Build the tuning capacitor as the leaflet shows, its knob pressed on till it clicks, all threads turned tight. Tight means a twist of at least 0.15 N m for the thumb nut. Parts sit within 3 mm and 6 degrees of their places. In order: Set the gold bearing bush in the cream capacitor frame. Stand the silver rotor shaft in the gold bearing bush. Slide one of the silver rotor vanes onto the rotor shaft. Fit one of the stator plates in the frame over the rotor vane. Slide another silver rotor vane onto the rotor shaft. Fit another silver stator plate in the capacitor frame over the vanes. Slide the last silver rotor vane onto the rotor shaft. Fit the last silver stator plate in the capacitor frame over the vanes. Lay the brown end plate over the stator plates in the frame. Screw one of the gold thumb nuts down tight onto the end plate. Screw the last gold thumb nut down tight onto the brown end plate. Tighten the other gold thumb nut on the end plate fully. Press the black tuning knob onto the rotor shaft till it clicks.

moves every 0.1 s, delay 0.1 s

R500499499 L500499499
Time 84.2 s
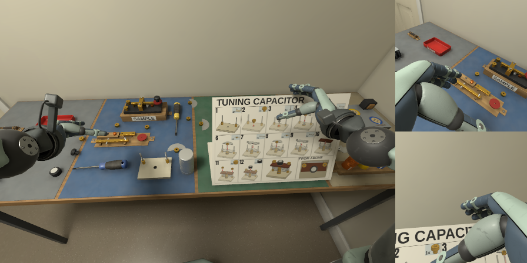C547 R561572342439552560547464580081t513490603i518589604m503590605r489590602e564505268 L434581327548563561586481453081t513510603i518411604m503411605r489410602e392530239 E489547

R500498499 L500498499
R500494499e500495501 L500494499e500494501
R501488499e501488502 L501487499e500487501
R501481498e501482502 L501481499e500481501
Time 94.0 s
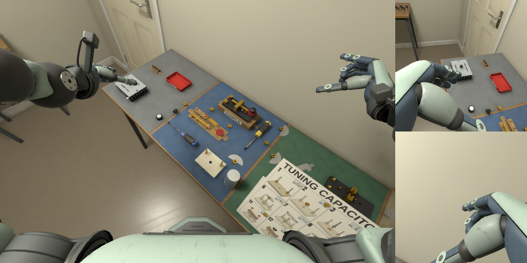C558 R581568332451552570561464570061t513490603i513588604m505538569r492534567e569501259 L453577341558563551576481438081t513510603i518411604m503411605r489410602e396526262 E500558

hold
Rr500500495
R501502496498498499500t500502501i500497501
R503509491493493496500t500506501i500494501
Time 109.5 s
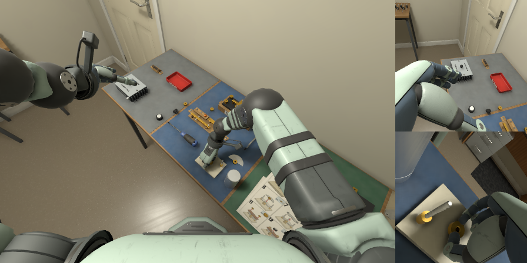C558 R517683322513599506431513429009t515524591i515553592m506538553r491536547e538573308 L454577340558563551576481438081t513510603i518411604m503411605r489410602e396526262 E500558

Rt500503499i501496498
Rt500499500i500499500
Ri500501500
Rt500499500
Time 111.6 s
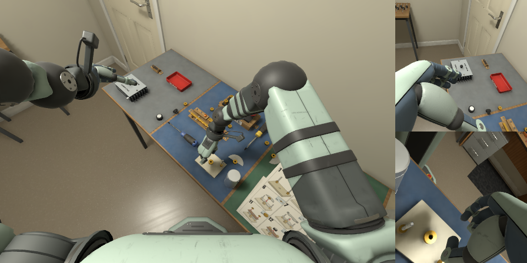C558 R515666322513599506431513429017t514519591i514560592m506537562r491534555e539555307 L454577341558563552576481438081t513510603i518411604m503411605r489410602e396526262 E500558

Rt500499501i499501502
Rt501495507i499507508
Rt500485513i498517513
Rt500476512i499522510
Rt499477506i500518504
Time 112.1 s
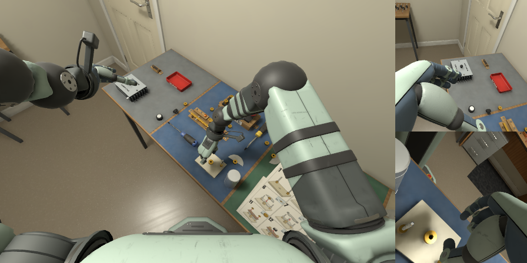C558 R515666322513599506431513429033t514509601i512573603m506537562r491534555e539555307 L454577340558563551576481438081t513510603i518411604m503411605r489410602e396526262 E500558

Rt499485500i501511499
hold
hold
hold
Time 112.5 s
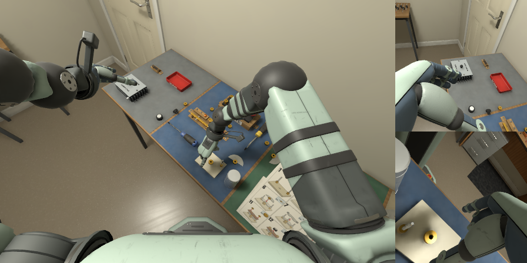C558 R515666322513599506431513429059t513490604i513586605m506537562r491534555e539556307 L454577340558563551576481438081t513510603i518411604m503411605r489410602e396526262 E500558

R512491497496503498500t500503501i500497501
R525483496493506495500t500506501i500493500
R538476496490508493500t500509501i500490500
R545474496489508493500t500511500i500490499
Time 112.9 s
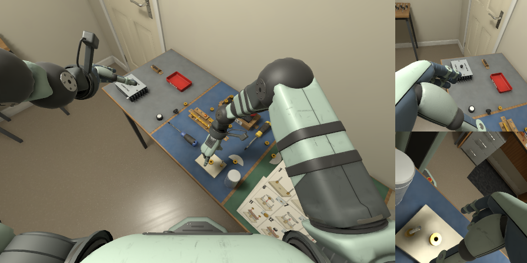C558 R522661321517598499428512432052t513494605i513580606m506537562r491534555e544551307 L454577340558563551576481438081t513510603i518411604m503411605r489410602e396526262 E500558

R548475496488508494500t500511500i500491500
R549477497489508494500t500511500i500491500
R550480499490507495500t500511500i500490500
R552483501490506496500t500511500i500489500
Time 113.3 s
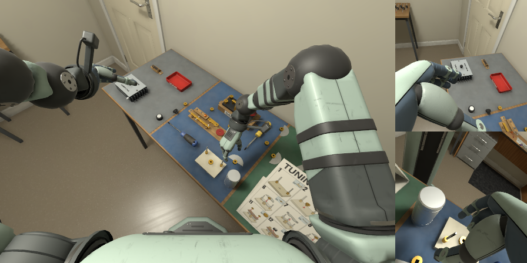C558 R541651319525595481421508439033t513507605i513568605m506537562r491534555e556547307 L453577340558563551576481438081t513510603i518411604m503411605r489410602e396526262 E500558

R553488503491504497500t500509500i500495500
R554493504492504497500t500509500i500495500
R554498504494503497500t500500499i500496499
R554501504495502498500t500505499i501490498m500500498r500500498
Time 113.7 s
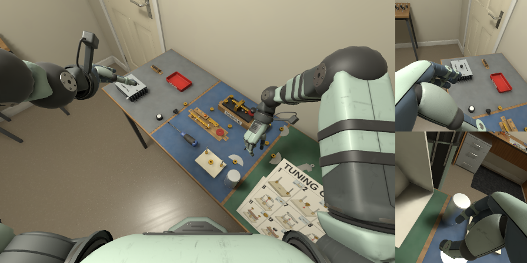C558 R563647320527591467417504444017t513519605i513560605m506537562r491534555e570551307 L453577340558563551576481438081t513510603i518411604m503411605r489410602e396526262 E500558

R553504501496501499500t500501500i500499500m499500500r500500501
R553507496496501499500i500501500r500500501
R552508488t500505499i500497500m500499500r500500499
R548508480499499500500t499500500i499502500m500500501r501500500
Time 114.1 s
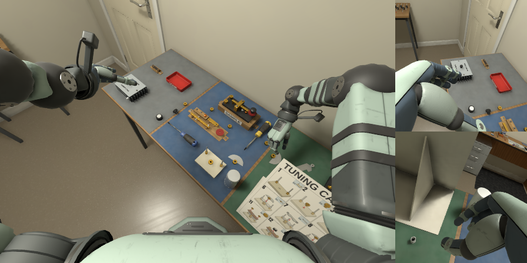C558 R585649320528588461416502445014t513520604i513556605m505537562r491534556e581559305 L453577340558563551576481438081t513510603i518411604m503411605r489410602e396526262 E500558

R542506469t500504500i500498500m501500500r500500499
R536506461500498501500t499499501i499503501m500500501r500500501
R530505456501497502500t500499500
R525507453502496502500
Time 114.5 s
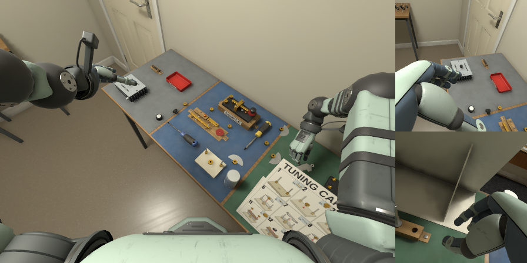C558 R602652307527588462418501443012t513522605i513556605m506536562r492534555e584558304 L453577340558563551576481438081t513510603i518411604m503411605r489410602e395526262 E500558

R520511455503496502500t500499500i500501500
R515516460503496503500e496508503
R509521473503496503500e501512502
R505523486e503518502
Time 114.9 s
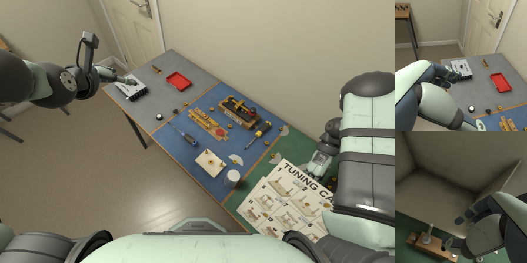C558 R610658290525591467421500439014t513521604i513558605m505536563r492534555e582561305 L453577341558563551576481438081t513510603i518411604m503411605r489410602e396526262 E500558

R501515495e502514501
R500506498e501506501
Re502499499
hold
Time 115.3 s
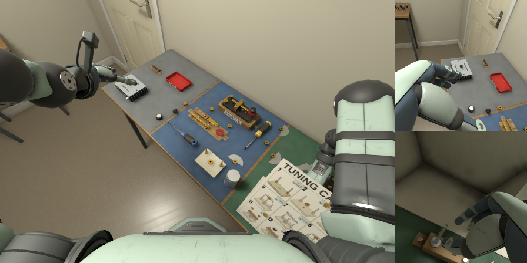C558 R611663288525591468422500438014t513521605i513558605m505536563r492534555e583564305 L453577341558563551576481438081t513510603i518411604m503411605r489410602e395526262 E500558

hold
hold
hold
R499500500
R498500500
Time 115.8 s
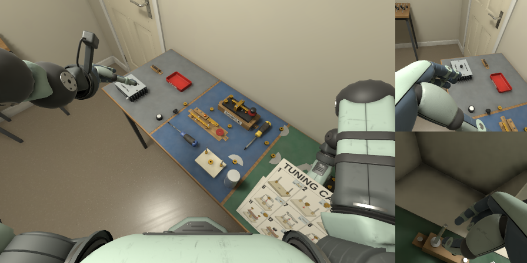C558 R611663288525591468422500438014t513521605i513558605m505536563r492534555e583564305 L453577341558563551576481438081t513510603i518411604m503411605r489410602e396526262 E500558

hold
hold
hold
R501507496500497500500
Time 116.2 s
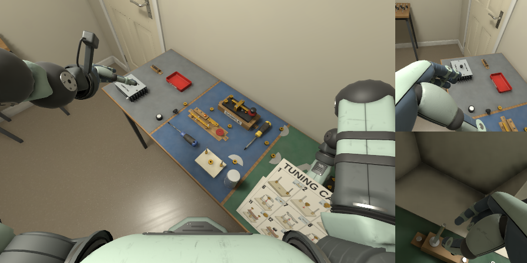C558 R610663289525591468422500438014t513521605i513558605m505536563r492534555e583564305 L453577341558563551576481438081t513510603i518411604m503411605r489410602e396526262 E500558

R503516494500495500500
R504521492500495500500
R504521493501495500500
R502518495501496500500
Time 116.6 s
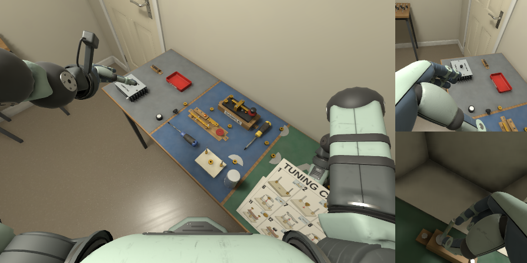C558 R612670286527591469425500433014t513521605i513558605m505536563r492534555e582569306 L453577341558563551576481438081t513510603i518411604m503411605r489410602e396526262 E500558

R501514497500496500500
R500508498
hold
hold
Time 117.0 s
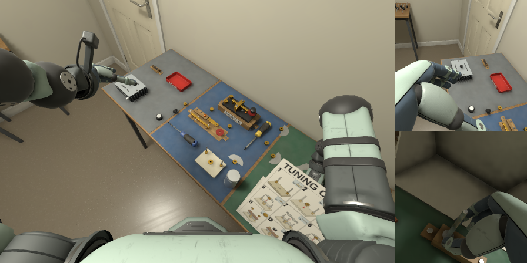C558 R612675286528591471428500430014t513521605i513558605m505536563r492534555e581575306 L453577341558563551576481438081t513510603i518411604m503411605r489410602e396526262 E500558

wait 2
Rt500502500i500498500
Rt500505500i500495500
Rt500505500i500495500
Rt500505500i501494500
Rt500504500i501494500
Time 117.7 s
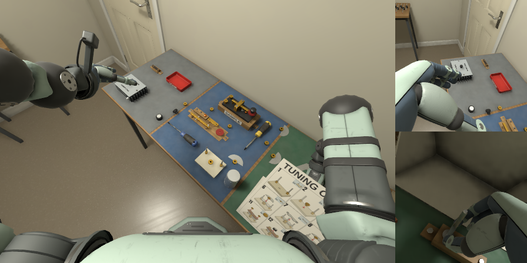C558 R612675286528591471428500430007t513525605i513553606m505536563r492534555e581575306 L453577341558563551576481438081t513510603i518411604m503411605r489410602e396526262 E500558

Rt500504500i501494500
Rt500504500i500494500
Rt500505500i501494500
Rt500505500i501495499
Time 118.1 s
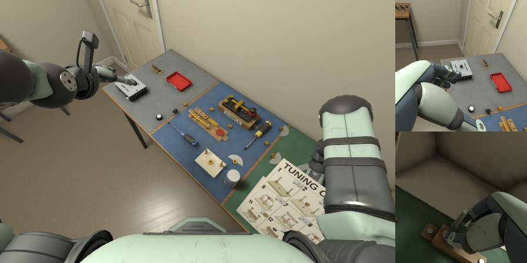C558 R612675286528591471428500430000t513529605i513547606m505536563r492534555e581575306 L453577341558563551576481438081t513510603i518411604m503411605r489410602e396526262 E500558

Rt500502499
Rt501507497i501492497m500500498r500500498
Rt501509496i501490496m500500497
Ri501491497r500500497
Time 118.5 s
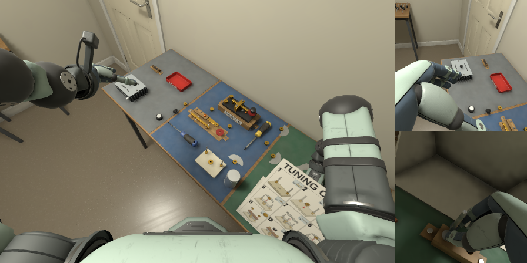C558 R612675286528591471428500430000t513530604i514545606m505536562r492534554e581575306 L453577341558563551576481438081t513510603i518411604m503411605r489410602e396526262 E500558

Rt501509497m500500497
Rm500500497r500500498
Ri502490497r500500498
Rm500500497r500500498
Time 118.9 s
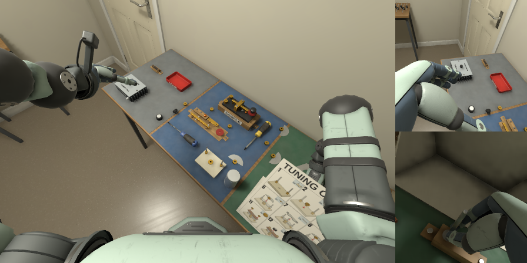C558 R612675286528591471428500430000t513531604i514545606m505537558r492534552e581575306 L453577341558563551576481438081t513510603i518411604m503411605r489410602e396526262 E500558

hold
R500497499m500500497r500500498
R500493499
R500491499
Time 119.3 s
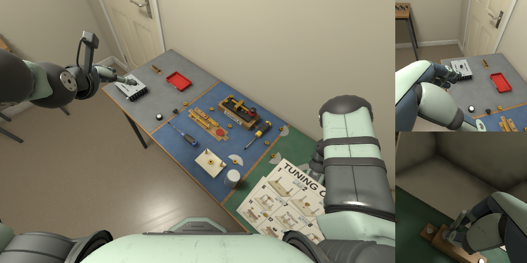C558 R612674286528591471428500430000t512530604i515544606m505537555r492534550e581574306 L453577341558563551576481438081t513510603i518411604m503411605r489410602e396526262 E500558

R500490499t502509498m500501499r500501498
R499485499
R499481500
R499487499
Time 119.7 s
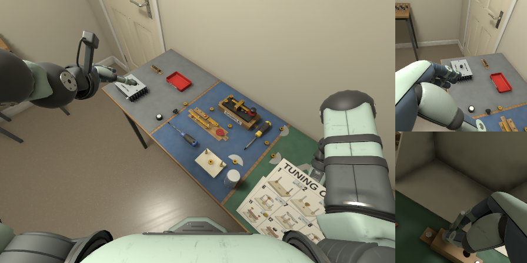C558 R612669286529591471428500430000t512530605i515544606m505537553r492535547e579569307 L453577341558563551576481438081t513510603i518411604m503411605r489410602e396526262 E500558

Rt503510497i501492497m500500499r500501499
R500499499
hold
R499498501
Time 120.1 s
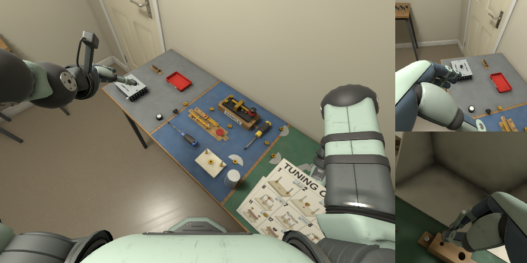C558 R612667286528591471428500430000t513530605i515544606m505537553r492536547e579568307 L453577341558563551576481438081t513510603i518411604m503411605r489410602e396526262 E500558

R490491508499503498500
R480482517497507496500
R471475524496509494500
R466471529495510494500
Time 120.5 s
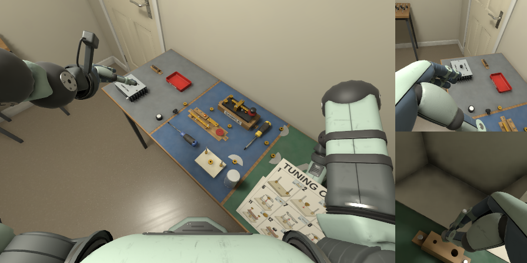C558 R607662291530589466424501435000t513530605i515545606m505537552r492536546e577562307 L453577341558563552576481438081t513510603i518411604m503411605r489410602e395526262 E500558

R463470530495509495500
R462470531495508496500
R460472530496507496500
R460474529497506497500
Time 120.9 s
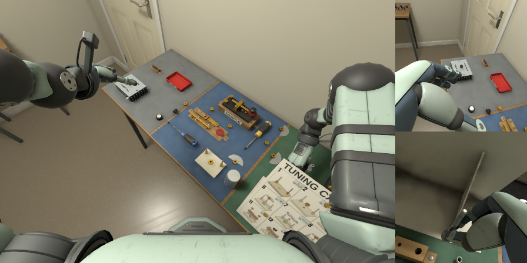C558 R592650303532584457417502444000t513530605i515545606m505537552r492536546e575553306 L453577341558563551576481438081t513510603i518411604m503411605r489410602e396526262 E500558

R458476527498504498500
R456479526498503498500
R452483524
R450488521
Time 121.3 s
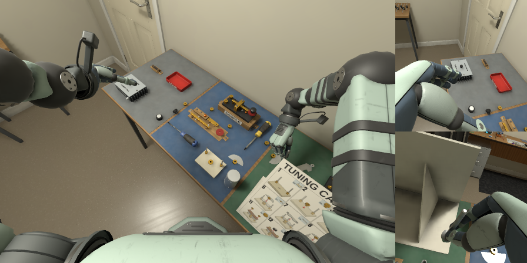C558 R574641315533582452414504449000t513530605i515545606m505537552r492536546e573550306 L453577341558563551576481438081t513510603i518411604m503411605r489410602e396526262 E500558

R447494517501499500500
R446500514501498501500
R446506509502497501500
R446512506503496502500
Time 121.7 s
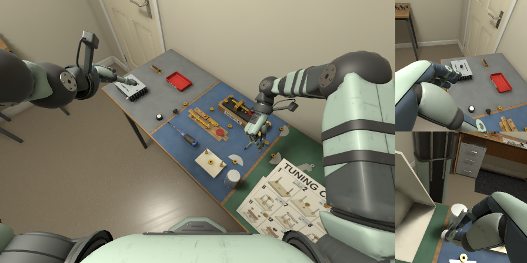C558 R552639322533582453415504447000t513530605i515545606m505537552r492536546e565553308 L453577340558563551576481438081t513510603i518411604m503411605r489410602e396526262 E500558

R447517502504494503500
R448521499504493504500
R451526497505492504500
R455530495505491505500t503510497
